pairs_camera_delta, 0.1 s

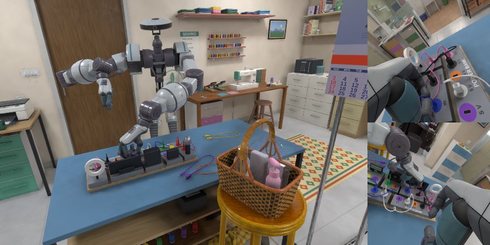R -411 -76 1145, 4 93 36, 19 34 -92, 8, tips 24 38 133, 26 79 136, 9 55 93. L -254 174 1004, 4 96 29, 76 -22 62, 0, tips 25 -48 132, 28 -69 135, 9 -56 78. Base. Camera 576, -4 -94 -35

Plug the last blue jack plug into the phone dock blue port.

R: position x=+0 y=+1 z=+0 grip=-1 thumb thumb_x=+0 thumb_y=+0 thumb_z=+0 index index_x=+0 index_y=+0 index_z=+0 middle middle_x=+0 middle_y=+0 middle_z=+0 | L: position x=+1 y=+11 z=+4 rotation rx=+0.1 ry=+0.0 rz=-0.2 grip=+1 thumb thumb_x=+1 thumb_y=-6 thumb_z=-2 index index_x=+1 index_y=+5 index_z=-2 middle middle_x=+0 middle_y=+1 middle_z=+1 | base forward=+0 left=+0 turn_left=+0.0
